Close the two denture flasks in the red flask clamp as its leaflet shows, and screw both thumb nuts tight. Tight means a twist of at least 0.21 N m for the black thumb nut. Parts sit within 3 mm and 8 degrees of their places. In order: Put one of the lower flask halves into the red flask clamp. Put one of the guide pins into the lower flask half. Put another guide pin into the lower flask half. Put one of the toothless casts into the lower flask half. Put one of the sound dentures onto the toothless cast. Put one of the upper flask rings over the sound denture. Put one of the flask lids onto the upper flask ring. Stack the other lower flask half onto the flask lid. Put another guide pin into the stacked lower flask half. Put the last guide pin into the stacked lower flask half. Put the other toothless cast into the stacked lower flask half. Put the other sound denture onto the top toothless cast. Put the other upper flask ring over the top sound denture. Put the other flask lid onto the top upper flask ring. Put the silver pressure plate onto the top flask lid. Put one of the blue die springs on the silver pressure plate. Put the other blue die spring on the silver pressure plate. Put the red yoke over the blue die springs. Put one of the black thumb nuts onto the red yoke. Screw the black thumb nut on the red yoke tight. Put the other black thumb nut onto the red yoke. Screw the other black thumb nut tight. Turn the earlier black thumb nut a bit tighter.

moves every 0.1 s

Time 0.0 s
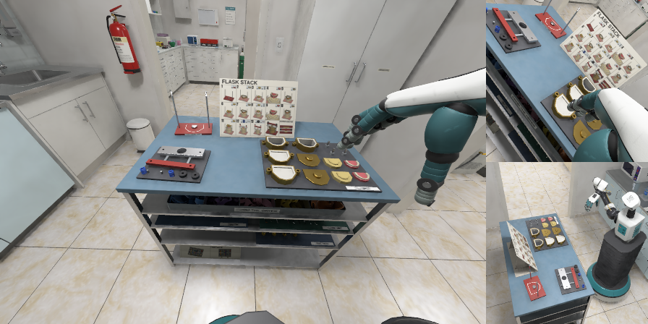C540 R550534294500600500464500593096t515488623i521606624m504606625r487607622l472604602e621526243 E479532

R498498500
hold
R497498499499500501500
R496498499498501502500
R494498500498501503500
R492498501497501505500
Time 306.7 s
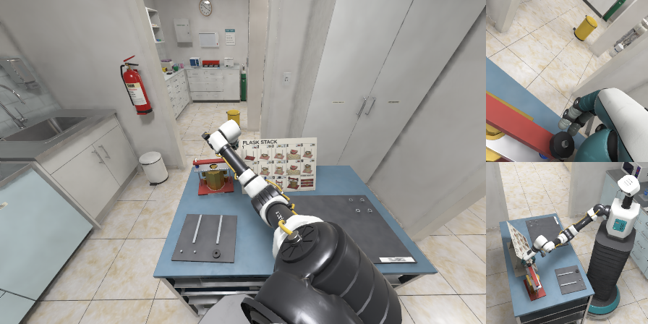C538 R481622419500600500490500599036t515521624i524572625m507572626r490540566l478539560e521605331 E449538

hold
hold
hold
R490498503
R482498505
R485498493
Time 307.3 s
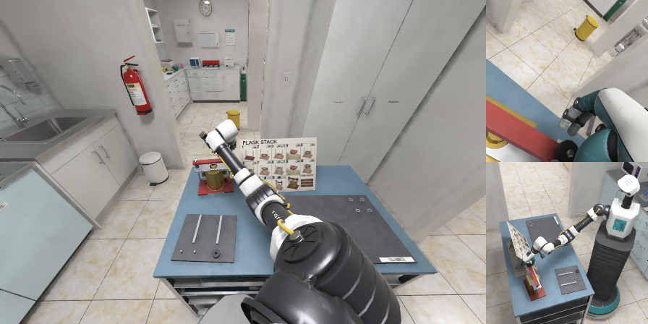C538 R477622421500600499490501599037t515520624i524572625m507572626r490540566l478539560e515604331 E449538

R498498481
R522498485
R539497498
R531498512
R508499519
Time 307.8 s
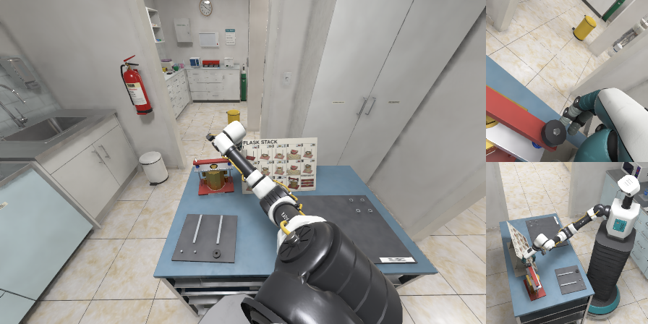C538 R486622419500600500490500599038t515521624i524574626m507573626r490540566l478539560e528605331 E449538

R478498512
R462498499
R470498485
R491498478t506506500
R521499486
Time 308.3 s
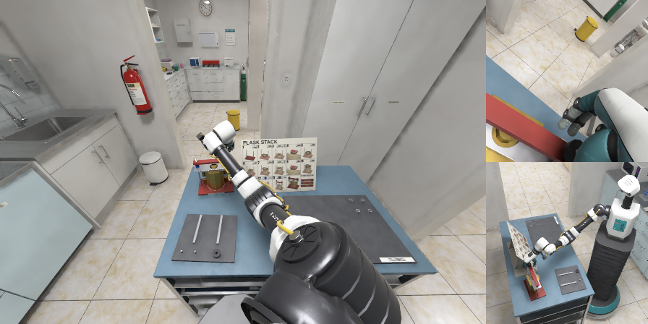C538 R476622418500600500490500599038t514520624i524572625m507572626r490540566l478539560e517606329 E449538

R540498499
R531498512
R507498518
R478498511
R462498498
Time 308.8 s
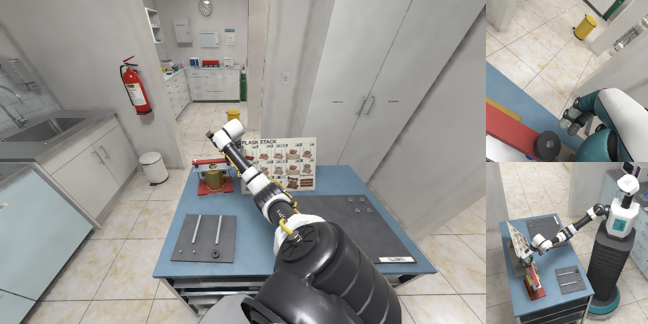C538 R482622422500600499490501599037t513520624i524572625m507572626r490540566l478539560e520603332 E449538

R470498485t502501500
R491498479t506505500
R521499486t501502500
R539498499
R531498512t499500500
